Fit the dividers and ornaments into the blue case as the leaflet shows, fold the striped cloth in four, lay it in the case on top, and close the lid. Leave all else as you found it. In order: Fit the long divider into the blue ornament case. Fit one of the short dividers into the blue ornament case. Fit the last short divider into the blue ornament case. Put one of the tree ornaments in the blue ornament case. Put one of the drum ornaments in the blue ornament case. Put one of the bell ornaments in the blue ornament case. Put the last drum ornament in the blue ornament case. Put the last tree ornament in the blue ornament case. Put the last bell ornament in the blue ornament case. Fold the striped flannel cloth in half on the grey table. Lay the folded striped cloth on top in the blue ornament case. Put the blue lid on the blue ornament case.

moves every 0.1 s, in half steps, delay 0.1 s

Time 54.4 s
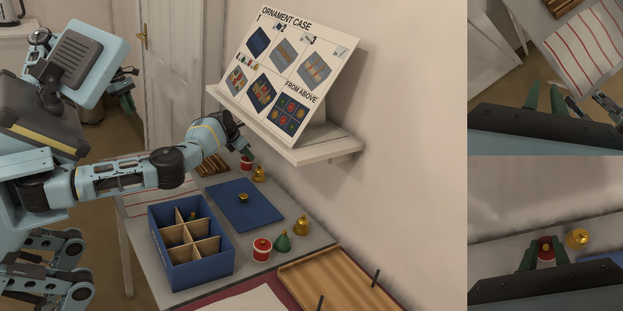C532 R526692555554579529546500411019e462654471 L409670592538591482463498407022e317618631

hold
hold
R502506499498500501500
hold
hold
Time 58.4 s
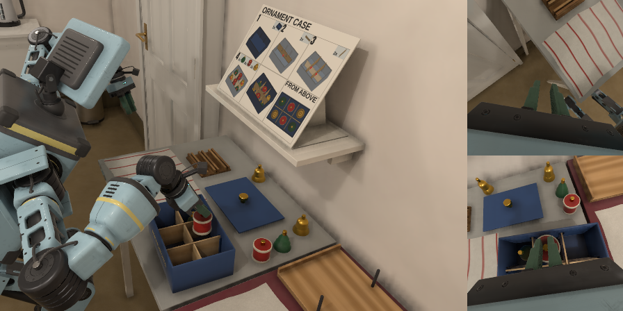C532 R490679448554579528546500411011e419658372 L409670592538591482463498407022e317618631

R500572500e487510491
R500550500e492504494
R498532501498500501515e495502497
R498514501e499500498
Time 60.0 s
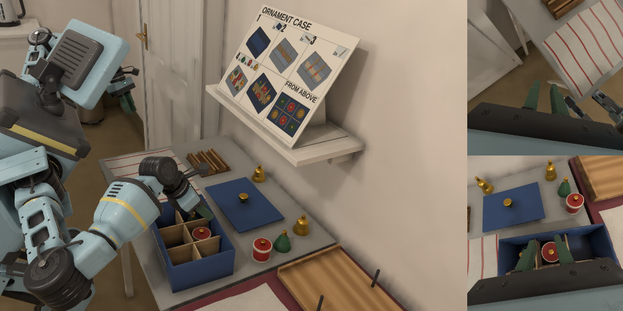C532 R491675452554579528546500411036e423657373 L409670592538591482463498407022e317618631

R545490601503500495500e582470563 Le500498500
R551506614503500495500
R551512616502500493500
R549522617503500495500
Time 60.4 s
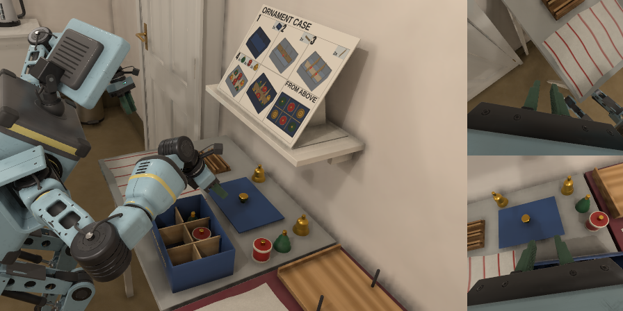C532 R503674477556577529546500411036e445651392 L409670592538591482463498407022e317618631

R549524617503500495500
R552528618503500495500e558490597
R552528618503500495500
R551528614502500493500
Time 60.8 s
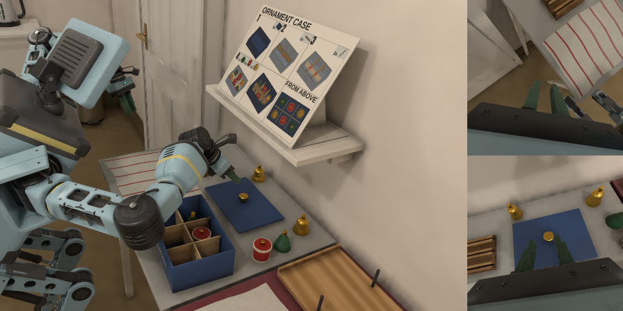C532 R513678499558576530546500411036e455649408 L409670592538591483463498407022e317617631

R548530613502500493500
R547528607503500495500
R543524594503500495500
R531516568
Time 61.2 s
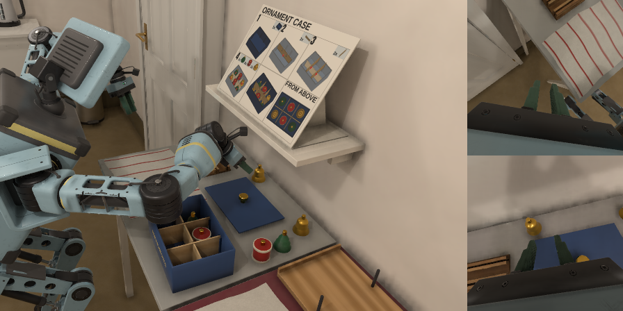C532 R524685526561573531546500411036e465651436 L409670592538591482463498407022e317617631

R519512542
R510506518
hold
hold
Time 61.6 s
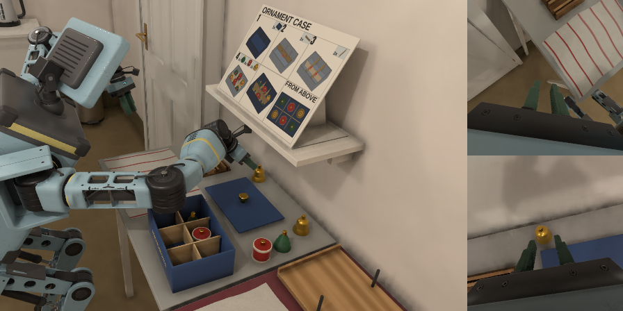C532 R527686531562572532546500411036e465652442 L409670592538591482463498407022e317617631

hold
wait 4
R511502509499500502500
R525508520496500507492
R537516533493500512500
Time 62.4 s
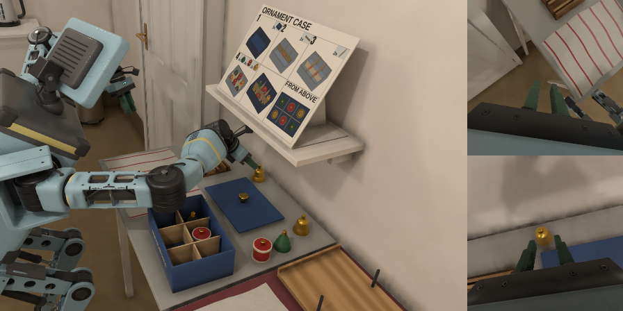C532 R529687533560574531546500411030e465652446 L409670592538591482463498407022e317617631

R544520535492500515500
R535524527495500510500
R524526516
R514518504500500500500
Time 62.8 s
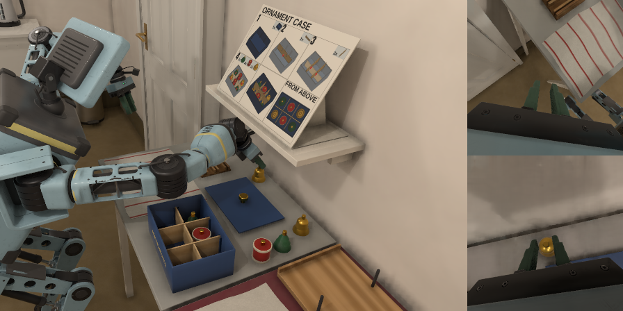C532 R537692540554579528546500411028e464654460 L409670592538591482463498407022e317617631

hold
R500500500
R500500500500500500472
R500500500
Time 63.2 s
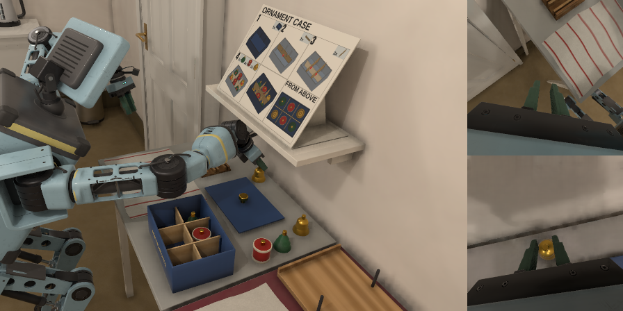C532 R538693539554579528546500411022e464654461 L409670592538591482463498407022e317617631

hold
hold
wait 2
R500486500500500500500
R499472498501500498500
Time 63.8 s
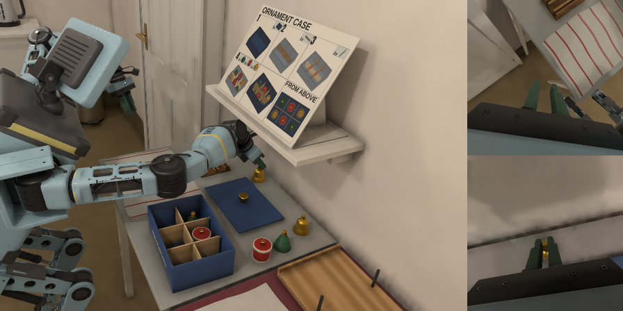C532 R537692539554579528546500411011e464654461 L409670592538591482463498407022e317617631

R500462485505504490500
R498462465511508480500
R489464434515514479500
R478464406514520483500
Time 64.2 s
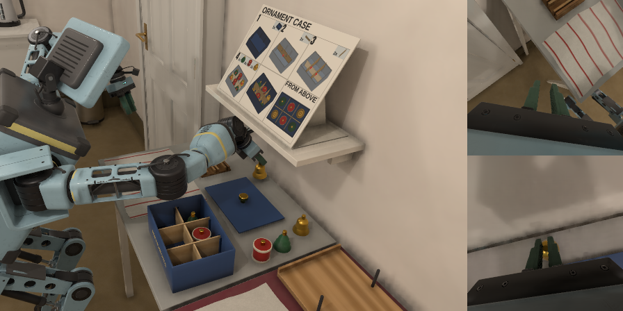C532 R537685536561574529543500410011e465652454 L409670592538591482463497407022e317617631

R469462388510522491500
R463462382504522501500
R460464379502524508500
R458466379501524510500e473478410
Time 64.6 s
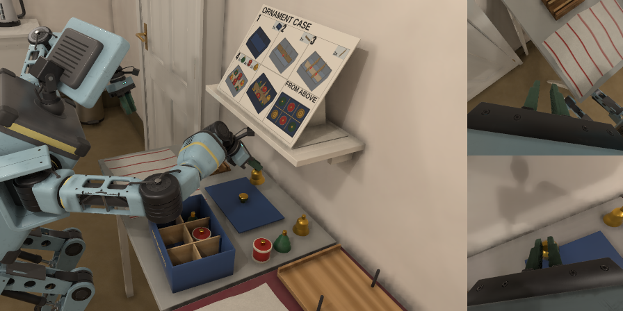C532 R530677510571567523527505404011e462649424 L409670592538591482462498407022e317617631

R457468377499524511500
R455468378498524513500
R455466378498526513500
R455470378497526511500
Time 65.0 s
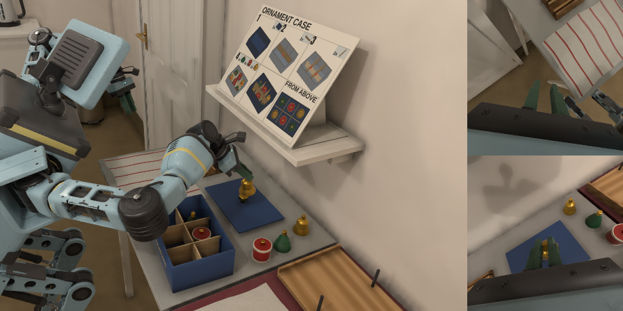C532 R520670484568572510509506401011e454646406 L409670592538591482462498407022e317618631

R455472378497526509500
R455474378497526509500
R453482376497526509500
R453490376497526509500
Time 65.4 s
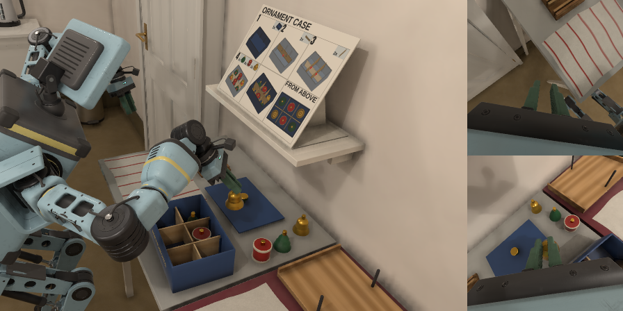C532 R510664457564576496489504401011e444648391 L409670592538591482462498407022e317618631

R454500380496526507500
R457510392497524505500
R470514419497518505500
R481512451497510505500
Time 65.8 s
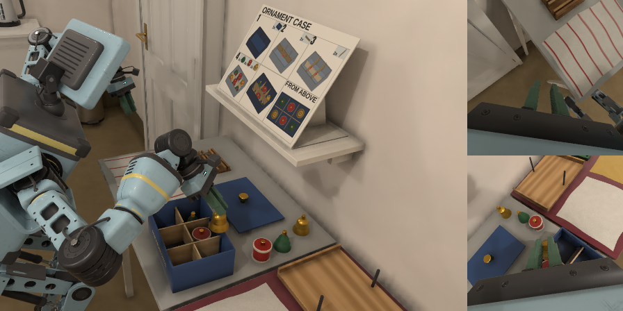C532 R501664435560578485473502404011e434652381 L409670592538591482462498407022e317618631

R491506478499504502500
hold
hold
hold
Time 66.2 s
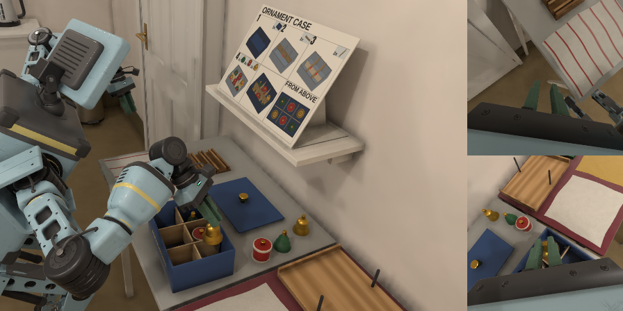C532 R499666429558579481469500405011e431653378 L409670592538591482463498407022e317618631

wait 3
R507514496500502500500
R510534493
R509562495
R503584497
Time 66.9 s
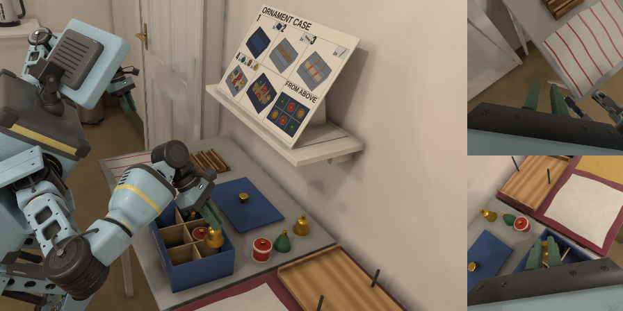C532 R500669428558579481468500405011e430654378 L409670592538591482463498407022e317618631

R500588500
R500578500
R500556500
R500536500500500500515
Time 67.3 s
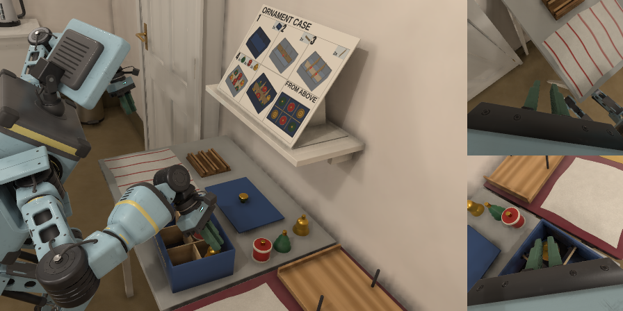C532 R500688427558579481468500405011e426658375 L409670592538591482463498407022e317618631

hold
hold
hold
hold
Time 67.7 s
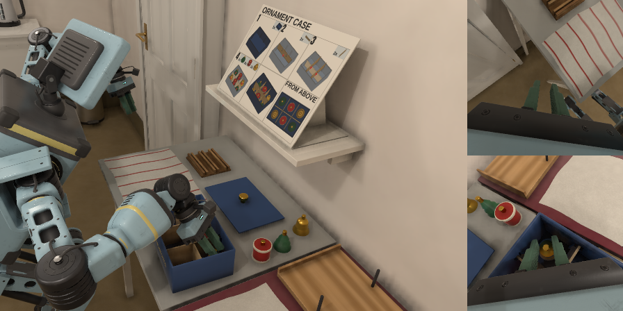C532 R500691428558579481468500405026e426658375 L409670592538591482463498407022e317618631

R500484500
R500464500
R501442502
R503430503499498502510
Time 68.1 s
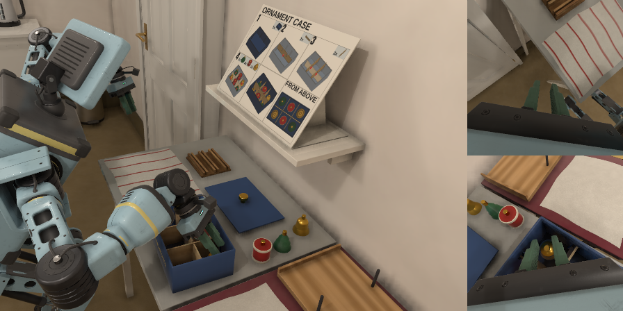C532 R500684428558579481468500405026e427657376 L409670592538591482463498407022e317618631

R519440509500492506500
R538462516501484510500e530480522 Le498500501
R560490526501474516500
R577510533502466520500
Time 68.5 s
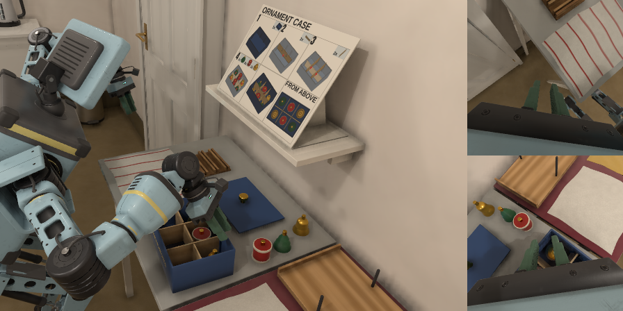C532 R506675430554583486476499403034e431654379 L409670592538591482463498407022e317618631

R579528535502464520500
R572530533503466516500
R553524524503474511500
R532516516502484508500
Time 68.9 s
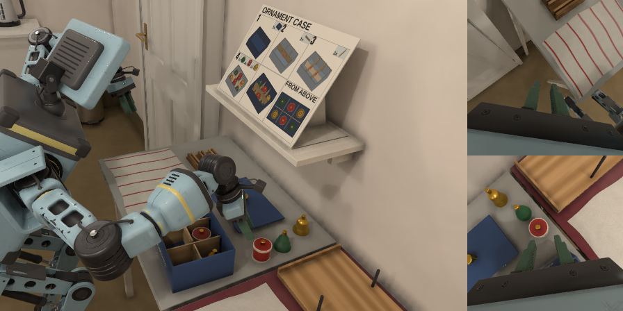C532 R522680437544590500502499400036e441651388 L409670592538591482463498407022e317618631

R514508506501492502500
hold
hold
R500500500
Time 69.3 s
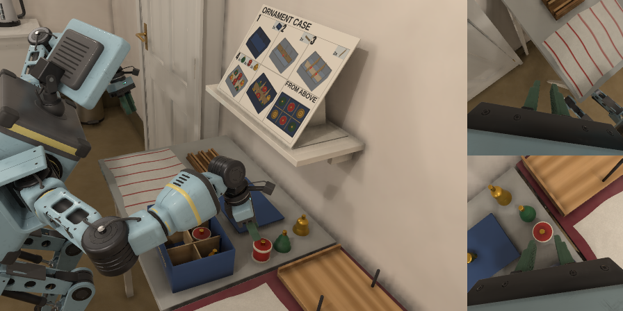C532 R525682439542591503507500400036e444651391 L409670592538591482463498407022e317618631

hold
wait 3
R509510503
R519522507500498500492
R528536508
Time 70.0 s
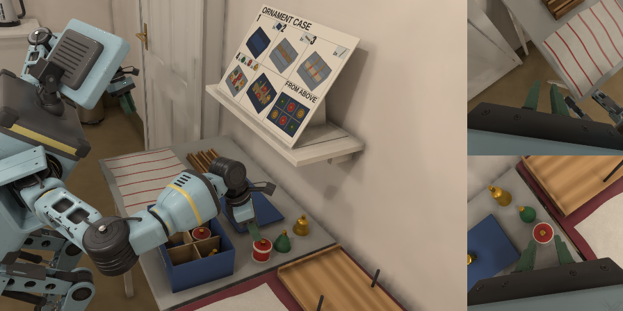C532 R526683439542591503507500400036e444651391 L409670592538591482463498407022e317618631

R532544509
R527540507
R516532504
R506516500
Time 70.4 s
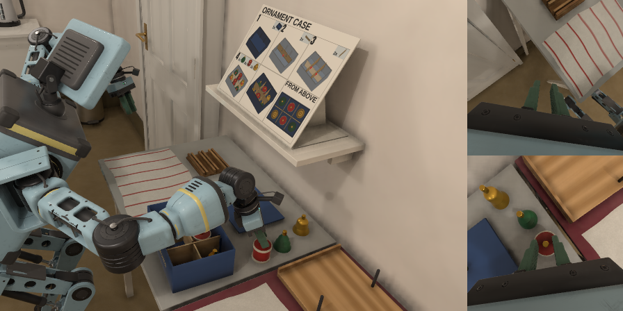C532 R533692441542591503508500400028e448654395 L409670592538591482463498407022e317618631

R502504499
R502504499501500502472
hold
hold
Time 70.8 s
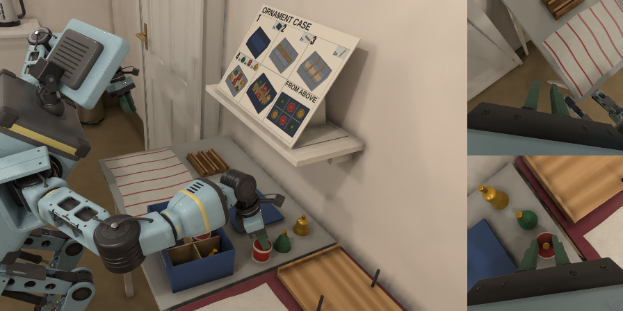C532 R533692441541591504508501400020e448654395 L409670592538591482463498407022e317618631

R499504498
hold
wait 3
R499486498e500488500
R496464499
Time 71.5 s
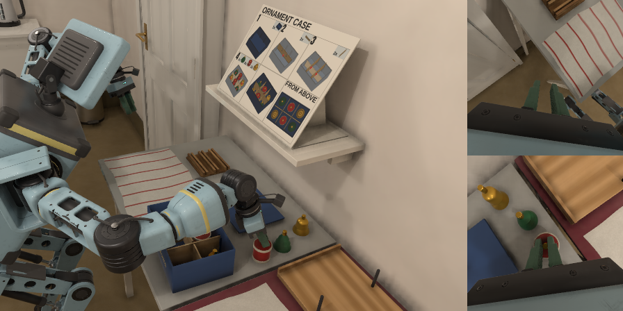C532 R533692441541591504508500400011e448653395 L409670592538591482463498407022e317618631

R480428502499496498500
R459404504500490500500
R432396504502486499500
R409406504502482499500
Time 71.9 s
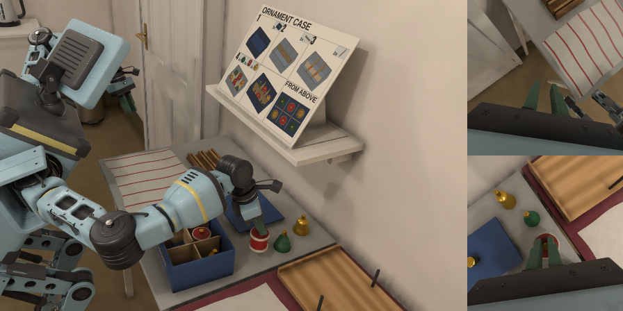C532 R528679441542591505512500401011e446650394 L409670592538591482463498407022e317618631

R391430499500478500500
R378456497501476502500
R371482495501476502500
R369498493499476502500
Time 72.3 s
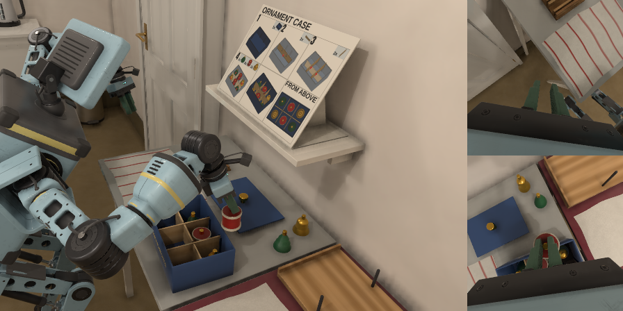C532 R506663441541590512527500404011e437649384 L409670592538591482462498407022e317618631

R372510492499478502500
R384518491501480504500
R414518492501484504500
R446512495499490502500
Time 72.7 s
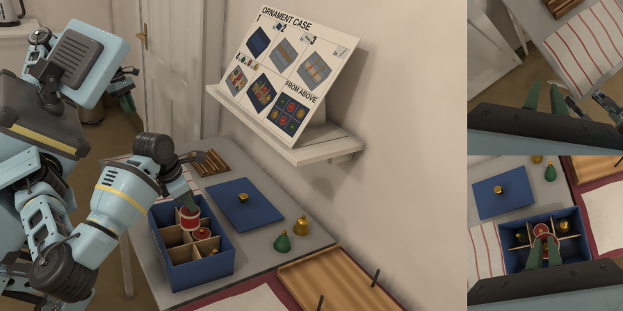C532 R476665439538591518543500410011e421656372 L409670592538591482462498407022e317618631

R475506499
hold
hold
R500500500
